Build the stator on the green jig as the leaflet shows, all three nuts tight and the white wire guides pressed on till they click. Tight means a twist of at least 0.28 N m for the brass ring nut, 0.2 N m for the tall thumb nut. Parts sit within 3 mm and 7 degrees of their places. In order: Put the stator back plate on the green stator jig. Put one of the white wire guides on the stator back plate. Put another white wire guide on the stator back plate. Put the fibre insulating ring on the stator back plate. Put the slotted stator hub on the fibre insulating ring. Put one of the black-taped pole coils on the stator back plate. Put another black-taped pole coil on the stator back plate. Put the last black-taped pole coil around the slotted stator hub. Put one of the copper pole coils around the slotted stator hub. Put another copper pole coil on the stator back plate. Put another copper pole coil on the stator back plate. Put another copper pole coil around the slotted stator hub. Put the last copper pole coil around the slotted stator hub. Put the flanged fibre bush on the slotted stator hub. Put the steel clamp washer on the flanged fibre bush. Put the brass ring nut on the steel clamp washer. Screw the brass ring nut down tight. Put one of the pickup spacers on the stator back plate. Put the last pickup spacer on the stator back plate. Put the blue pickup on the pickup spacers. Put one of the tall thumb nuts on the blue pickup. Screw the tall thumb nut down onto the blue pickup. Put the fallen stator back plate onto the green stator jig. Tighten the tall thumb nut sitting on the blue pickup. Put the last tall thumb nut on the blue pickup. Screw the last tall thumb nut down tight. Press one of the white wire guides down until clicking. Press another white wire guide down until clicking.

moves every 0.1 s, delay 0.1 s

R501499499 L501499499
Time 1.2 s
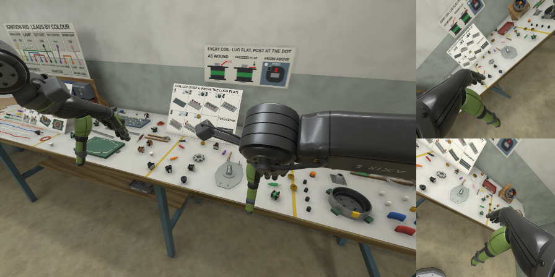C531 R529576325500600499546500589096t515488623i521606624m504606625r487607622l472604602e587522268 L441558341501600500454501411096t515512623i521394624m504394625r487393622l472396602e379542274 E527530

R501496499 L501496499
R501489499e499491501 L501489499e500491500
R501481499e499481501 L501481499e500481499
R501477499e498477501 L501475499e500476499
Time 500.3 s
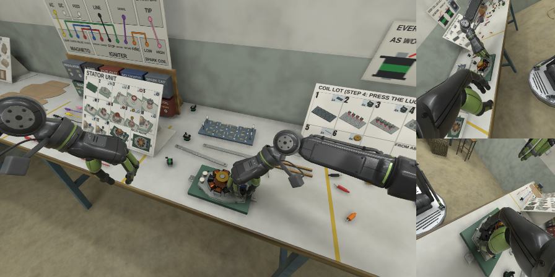C541 R529629332500600499400500498018t515525625i524554626m507561627r490540566l479539559e607566287 L447591320500600499404500474024t515473624i524434625m506434626r490459566l479461560e372545263 E506541

R502498500501533500500i499494498m499486494r500500497l501500497
R503498500501532501500r500500497l501501497e509496492
R503498499500533501500m499487494r500500497l501500498e508514490
R504499499500535500500m499486493r500500497l500500498e503532490
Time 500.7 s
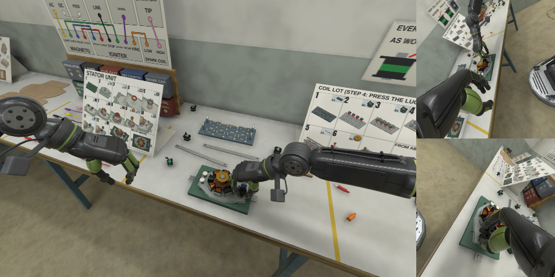C541 R529630332500600499413500549014t516529624i524554625m507562627r490540562l479539556e613560283 L447592320500600499404500474024t515473624i524434625m506434626r490459566l479461560e372545263 E506541

R504499499500537499500t501511497m499487494r500500497l500500498e498532494
R505499499500542499500
R505499500501548499500m499485494r500501497l500501498
R506499500501553499500
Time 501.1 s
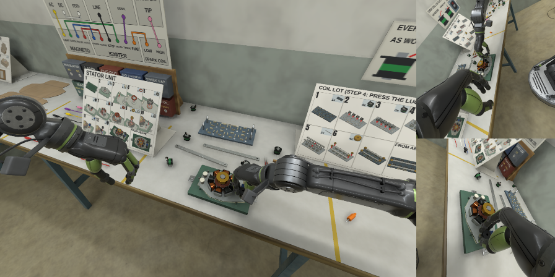C541 R528630332499600499452501588012t515532624i524554625m507565628r490540559l479540553e612572281 L447592320500600499404500474024t515473624i524434625m506434626r490459566l479461560e372545263 E506541

R507500499500555499500t502508498e464520521
R509500498499540498500t500502500i499500500m498492498r499500500
R511499498499515497500t499496501i501504501m499499499r500499501l500499501
R512499497500489497500t499493501i501506501m498501499
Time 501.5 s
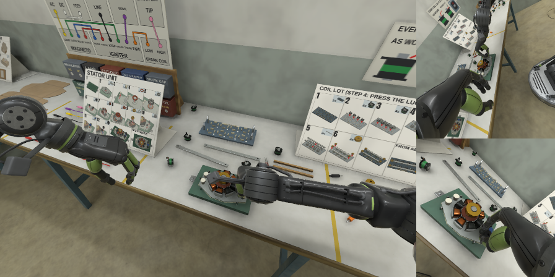C541 R528629333497600501519500598006t517537622i523550624m510567629r490541557l479540552e601581288 L448592320500600499404500474024t515473624i524434625m506434626r490459566l479461560e373545263 E506541

R512499498501466497500t499492501i501507501m497503499l500500501
R510499499501454497500t499490501i502515501m497506498r500500502l500500502e532479482
R507499500501450497500t500494501i501514500m497503497r500500504l501499502e527476485
R504499502501453498500i500514499m497499496r500499503l501498503e518473492
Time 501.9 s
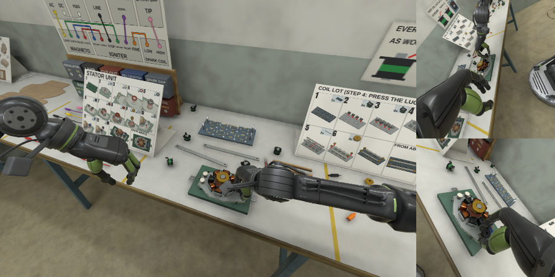C541 R529629332499600499477500597024t515528624i525561625m509573628r490540559l478540553e609576284 L448592320500600500404500474024t515473624i524434625m506434626r490459566l479461560e372545264 E506541

R501499501501459499500t500499500i498509499m497497498r500500502l501499503e509476498
R500498501501463500500i499501501m499497500r500500502
R501498500501465500500i499497501r500500502
R502499500502466500500i500496501r500500502l500500501
